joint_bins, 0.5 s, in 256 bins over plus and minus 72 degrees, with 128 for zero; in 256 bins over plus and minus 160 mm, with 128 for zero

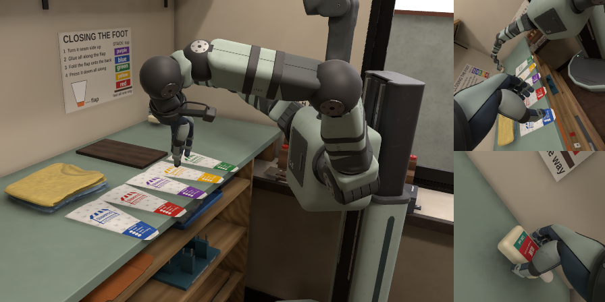R joints 124 49 -35 35 -30 -33 -1, 517 -713 830, 6 -4 -100, 88 -46 7, 54, tips 12 5 105, 18 71 106, 3 72 105, -11 72 102. L joints 157 32 28 79 39 -90 -129, 444 234 1024, 3 -3 -100, 28 96 -2, 39, tips 13 -14 105, 18 -65 106, 3 -65 106, -11 -66 102. Torso joints 533. Base. Camera 462 1020 1331, -13 -93 -35, -99 12 4

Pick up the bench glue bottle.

141 89 105 185 147 155 159 122 128 128 128 128 128 128 128 128 128 128 128 128 128 128 128 128 128 128 128 125 128 128 128 128 128 128 128 128 128 128 128 128 128 128 128 128
